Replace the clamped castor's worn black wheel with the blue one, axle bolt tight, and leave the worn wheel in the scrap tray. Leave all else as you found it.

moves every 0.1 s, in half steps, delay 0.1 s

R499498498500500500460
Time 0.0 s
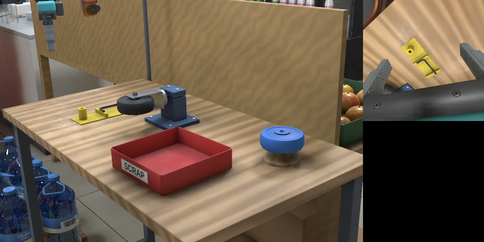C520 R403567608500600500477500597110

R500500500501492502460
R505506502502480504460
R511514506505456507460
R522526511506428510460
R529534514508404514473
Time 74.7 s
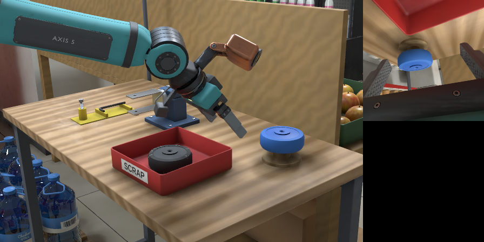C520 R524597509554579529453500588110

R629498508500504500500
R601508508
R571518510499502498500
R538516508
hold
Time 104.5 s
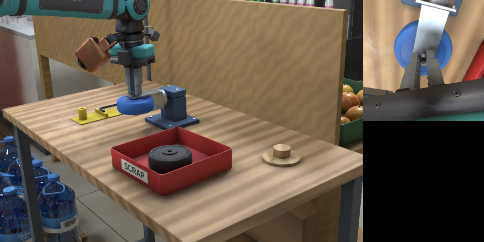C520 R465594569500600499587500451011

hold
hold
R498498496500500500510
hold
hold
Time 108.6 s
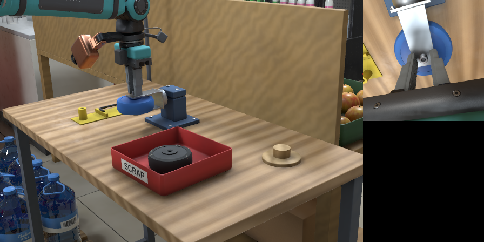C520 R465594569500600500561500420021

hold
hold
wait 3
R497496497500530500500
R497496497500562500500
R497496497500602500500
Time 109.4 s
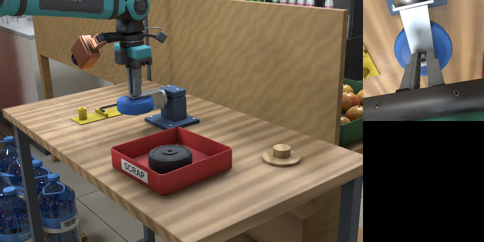C520 R465594569500600500561500421012

R497496497500628500500
R497496497500646500500
R497496497500654500500
R497496499500658500500
R497496499502658499500
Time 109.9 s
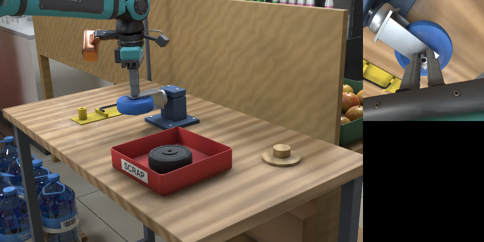C520 R465594568500600499487499401012

R497496499502660499500
R497498499502660499500
R498498501502660499500
R498498501500658500500
R498496501500658500500
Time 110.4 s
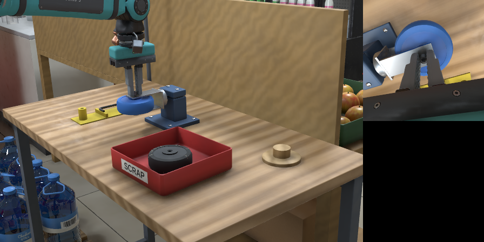C520 R465594568499600500408499461012

R498496501499658498500
R498496501499660498500
R498496501499660498500
R498496501499660498500
R500496500499658498500
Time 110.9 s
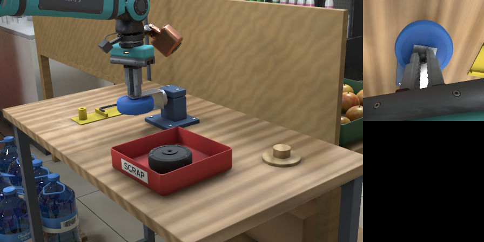C520 R465594568499600500420499559012

R500498500499658498500
R500498500499658498500
R500498500499660498500
R500498500499660498500
R502498499497660499500
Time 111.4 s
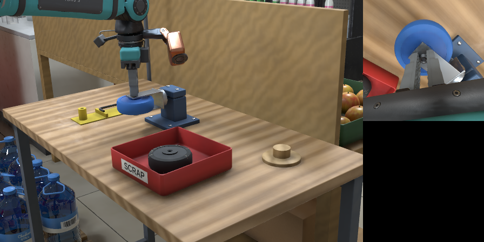C520 R464594568500600500510500599012

R502498499498658501500
R501498497498658501500
R501496497500658500500
R501496497500660500500
R499496498500656500500
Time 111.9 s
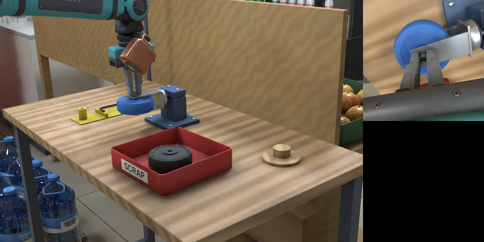C520 R465594569500600500591500542012

R499496498500644500500
R499496498500622500500
R498496496500582500500
R498496496500546500500
hold
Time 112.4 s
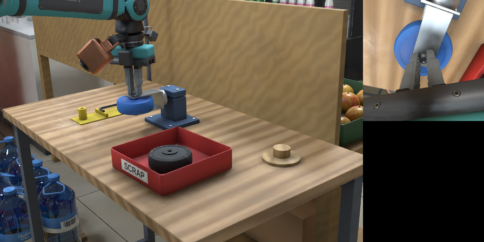C520 R465594569500600500590500455012

hold
hold
hold
R498496496500500500510
R498496496500500500509
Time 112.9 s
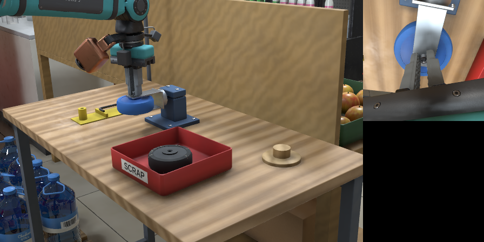C520 R465594569500600500585500448012

hold
R499498498
R499500498500494500500
R497498499500470500500
R497498499500438500500
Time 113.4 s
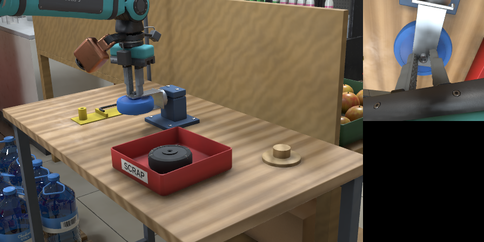C520 R465594568500600500586500449021

R497498499500400500500
R499498498500372500500
R499498498500356500500
R499498498500348500500
R497496499500344500500
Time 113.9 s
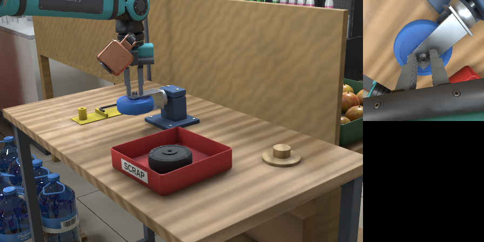C520 R465594569500600500599500516021

R497496499500342500500
R497496497500342500500
R498498496502342499500
R498498496502342499500
R498498496502342499500
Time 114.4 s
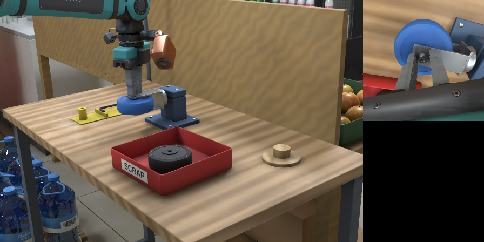C520 R465594569499600500536501593021

R499498498502342499500
R499498498502342499500
R499498498502342499500
R499498498502342499500
R498496496502342499500
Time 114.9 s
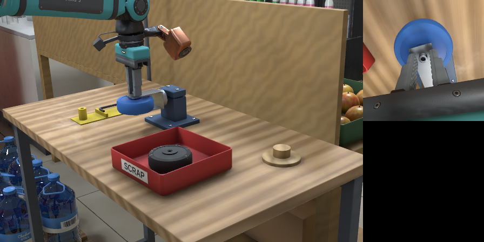C520 R465594569500600500438500578021

R498496496500344500500
R498496496500344500500
R499498498500342500500
R499498498501342502500
R499498498501342502500
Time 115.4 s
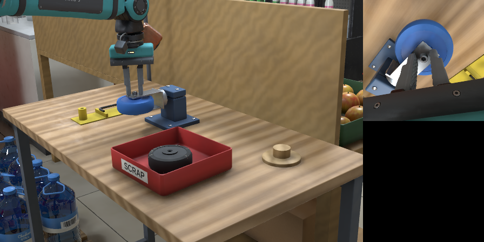C520 R465594568500600500401500486021

R499498498501342502500
R499498498501342502500
R499498498500342500500
R499498498500342500500
R497498499500342500500
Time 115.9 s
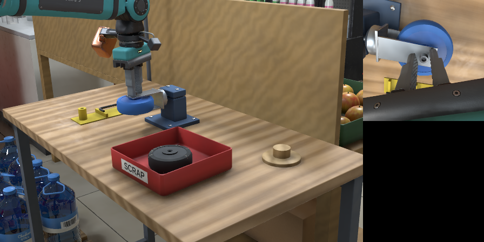C520 R465594568500600500462500408021

R497498499500346500500
R497498499500360500500
R499496498500380500500
R499496498500418500500
hold
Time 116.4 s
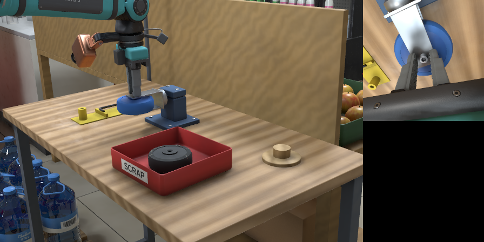C520 R465594569500600500551500414021

hold
R499498498500494500479
hold
hold
hold
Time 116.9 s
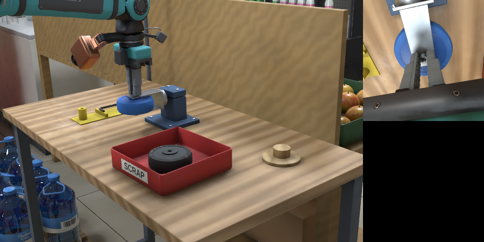C520 R465594569500600500563500422012

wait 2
R497498499500530500500
R497498499500562500500
R497498499500602500500
R497498499500628500500
R497498499500646500500
R497498499500652500500
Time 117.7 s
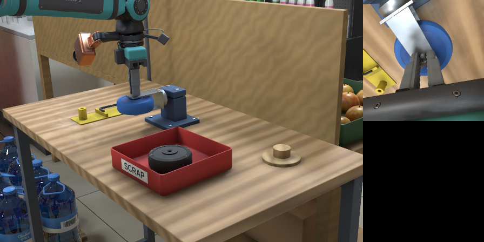C520 R465594568500600500526500403012

R497498499500656500500
R497498499500656500500
R497498499500658500500
R497498499502658499500
R497498499502658499500
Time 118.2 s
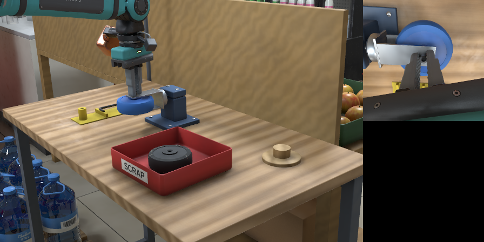C520 R465594568499600499431499427012

R498498501502658499500
R498498501500658500500
R498498501499658498500
R498498501499658498500
R498498501499658498500
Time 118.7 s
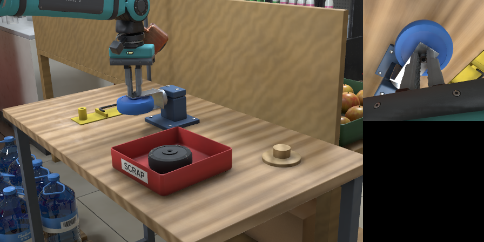C520 R465594568499600500403499523012

R498498501499658498500
R500498500499658498500
R500498500499658498500
R500498500499658498500
R500498500499656498500
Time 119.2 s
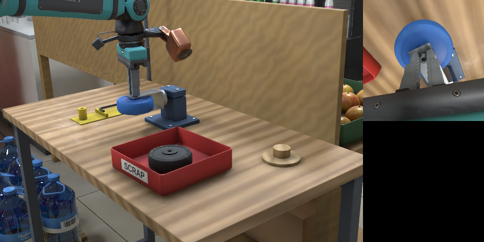C520 R465594568499600500470500595012

R500498500499656498500
R500498500500658500500
R500498500500658500500
R499498498500658500500
R499498498498658501500
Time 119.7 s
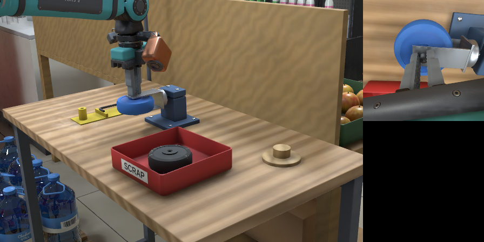C520 R465594569500600500567500574012

R499498498500658500500
R499498498500654500500
R499498498500640500500
R499498498501620502500
R499498498501582502500
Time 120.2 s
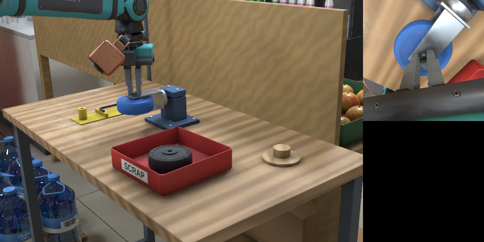C520 R465594569500600500598500482012

hold
R499498498500520500500
hold
hold
hold
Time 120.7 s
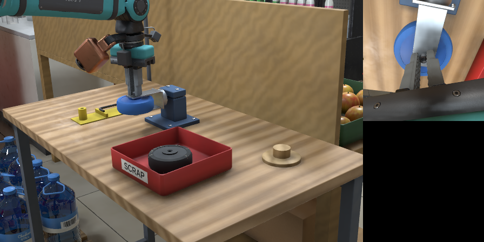C520 R465594569500600500586500448012

hold
R499498498500500500510
R499498498500500500509
hold
hold
R497498497500496500500
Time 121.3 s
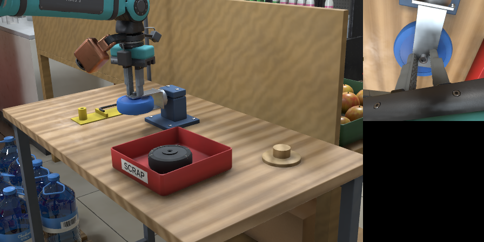C520 R465594569500600500585500448021

R497498497500478500500
R497498499500454500500
R499498498500420500500
R499498498500390500500
R499498498500370500500
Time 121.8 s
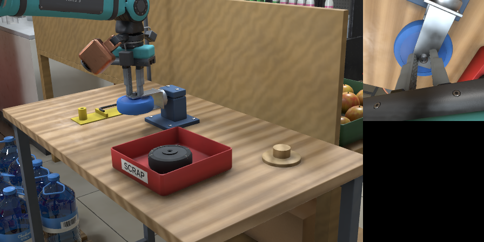C520 R465594569500600500596500471021

R497496497500360500500
R497498499500356500500
R497498499500358500500
R499498498502376499500
R499498498502400499500
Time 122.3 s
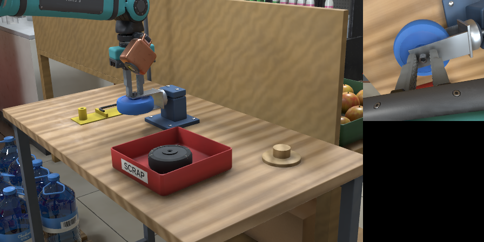C520 R465594569500600499581500558021

R498498496502434499500
hold
R497496497500486500500
R497496499500496500479
hold
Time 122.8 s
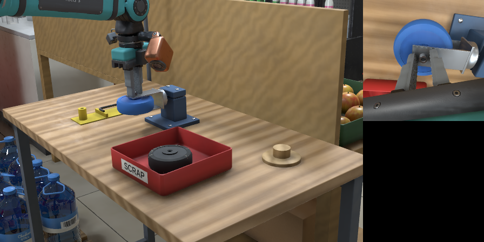C520 R465594568500600500555500584021

R499498498
hold
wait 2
R499498498500522500500
R499498498500546500500
R499498498500582500500
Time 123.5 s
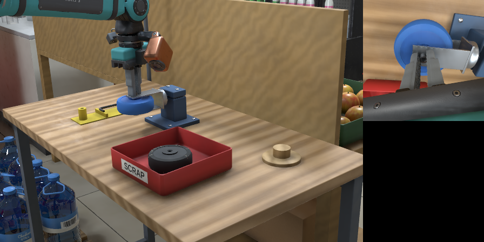C520 R465594568500600500558500581011

R499498498500612500500
R499498498500632500500
R499498498500640500500
R499498498500644500500
R499498498500640500500
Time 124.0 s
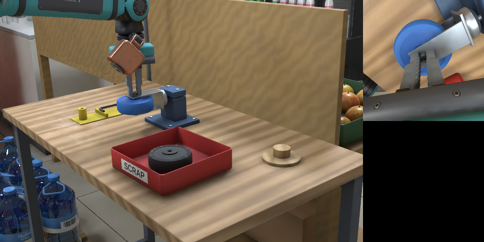C520 R465594569500600500598500519011

R499498498500624500500
R499498498500600500510
R499498498500566500500
hold
hold
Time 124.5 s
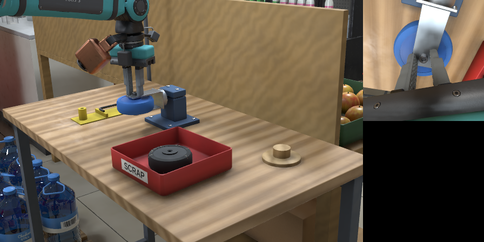C520 R465594569500600500587500452022

hold
R499498498500502500500
hold
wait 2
R497484499500484500500
R498472501499466498493
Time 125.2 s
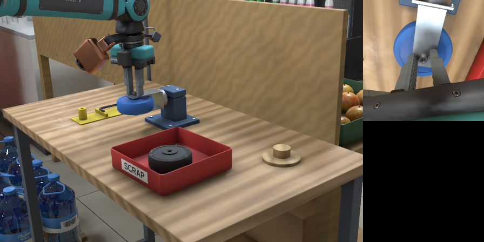C520 R465594569500600500585500448022

R494464507500436496500
R492466516503410492500
R486476529504390490500
R482488540506380489500
R480496545506376489500
